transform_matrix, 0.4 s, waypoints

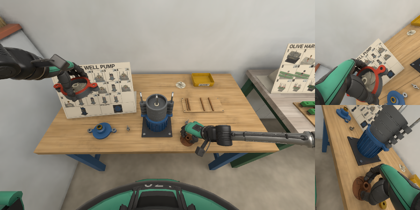R 351 -160 27, 1 -1 -100, 77 64 0, 30, tips 15 24 125, 24 69 125, 7 69 125, -10 41 66, -21 40 59. L 424 292 319, 8 0 -100, -100 0 -8, 94, tips 15 4 125, 21 -104 124, 4 -105 126, -13 -103 122, -28 -101 104. Base. Head 0 49. Camera 98 0 621, 62 0 -78, 0 -100 0
right matrix: -0.641 0.767 0.008 0.351 0.767 0.641 -0.006 -0.160 -0.010 0.002 -1.000 0.027; gripper: 0.030; thumb: 0.015 0.024 0.125; index: 0.024 0.069 0.125; middle: 0.007 0.069 0.125; ring: -0.010 0.041 0.066; little: -0.021 0.040 0.059
left matrix: -0.005 -0.997 0.082 0.424 -1.000 0.005 -0.002 0.292 0.001 -0.082 -0.997 0.319; gripper: 0.094; thumb: 0.015 0.004 0.125; index: 0.021 -0.104 0.124; middle: 0.004 -0.105 0.126; ring: -0.013 -0.103 0.122; little: -0.028 -0.101 0.104
base: 0.000 0.000 0.000
head: 0.001 0.850

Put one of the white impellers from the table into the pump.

right matrix: -0.593 0.805 0.009 0.363 0.805 0.593 -0.001 -0.181 -0.006 0.007 -1.000 0.067; gripper: 0.034; thumb: 0.015 0.022 0.125; index: 0.024 0.071 0.125; middle: 0.007 0.072 0.125; ring: -0.010 0.040 0.065; little: -0.021 0.039 0.060
left matrix: -0.005 -0.997 0.082 0.424 -1.000 0.005 -0.001 0.292 0.000 -0.082 -0.997 0.320; gripper: 0.078; thumb: 0.013 -0.012 0.127; index: 0.020 -0.100 0.125; middle: 0.004 -0.096 0.127; ring: -0.011 -0.098 0.123; little: -0.028 -0.102 0.104
